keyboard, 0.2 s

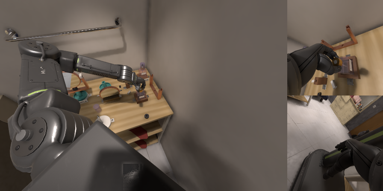R 165 809 -261, -12 99 5, -82 -7 -56, 81, tips 13 -10 103, 18 89 104, 3 90 105, -11 90 102, -24 88 86. L -21 503 450, -2 100 -1, -65 -2 -76, 22, tips 13 -23 104, 20 -58 105, 5 -57 105, -8 -34 49, -18 -33 44. Base. Head 35 51. Camera 1362, 0 78 62, 100 0 0

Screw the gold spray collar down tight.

L> e17 x14 ring 0 -1 -1
